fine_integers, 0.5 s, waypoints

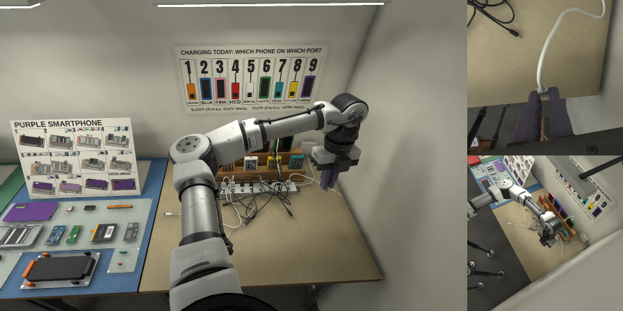R 640 -289 224, -16 -2 -99, 13 -99 0, 11. Base. Head -3 44. Camera 252 -4 722, 72 -3 -69, -5 -100 0
64004,-28887,22380,31101,2094,-2576,1061,0,0,0,-466,7668

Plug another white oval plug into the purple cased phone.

78996,-20461,25154,30724,731,6637,0,3,-3,-2,-468,7669
